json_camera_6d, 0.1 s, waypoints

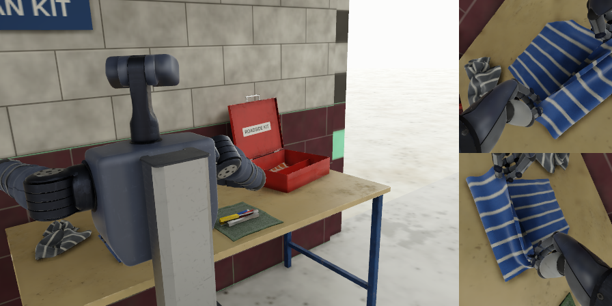R -231 286 1495, 40 91 10, -85 32 42, 0, tips 16 49 120, 23 59 126, 4 53 124, -12 50 121, -27 52 109. L -415 324 1375, 21 97 -9, 40 -17 -90, 0, tips 19 -43 123, 24 -57 126, 4 -54 124, -12 -50 121, -27 -52 110. Base. Camera 697, -4 -97 -25
{"right": {"position": [-0.231, 0.286, 1.495], "rotation": [-0.355, 0.254, -0.900, -0.847, 0.320, 0.424], "gripper": 0.000, "thumb": [0.016, 0.049, 0.120], "index": [0.023, 0.059, 0.126], "middle": [0.004, 0.053, 0.124], "ring": [-0.012, 0.050, 0.121], "little": [-0.027, 0.052, 0.109]}, "left": {"position": [-0.415, 0.324, 1.375], "rotation": [0.893, -0.158, 0.421, 0.396, -0.170, -0.903], "gripper": 0.000, "thumb": [0.019, -0.043, 0.123], "index": [0.024, -0.057, 0.126], "middle": [0.004, -0.054, 0.124], "ring": [-0.012, -0.050, 0.121], "little": [-0.027, -0.052, 0.110]}, "base": [0.000, 0.000, 0.000]}

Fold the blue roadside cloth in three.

{"right": {"position": [-0.239, 0.297, 1.512], "rotation": [-0.354, 0.257, -0.899, -0.839, 0.339, 0.427], "gripper": 0.000, "thumb": [0.019, 0.068, 0.110], "index": [0.020, 0.041, 0.119], "middle": [0.005, 0.047, 0.121], "ring": [-0.013, 0.050, 0.121], "little": [-0.028, 0.053, 0.109]}, "left": {"position": [-0.424, 0.336, 1.392], "rotation": [0.893, -0.157, 0.421, 0.392, -0.187, -0.901], "gripper": 0.000, "thumb": [0.019, -0.066, 0.111], "index": [0.020, -0.039, 0.119], "middle": [0.004, -0.047, 0.121], "ring": [-0.012, -0.051, 0.121], "little": [-0.027, -0.052, 0.110]}, "base": [0.000, 0.000, -0.001]}
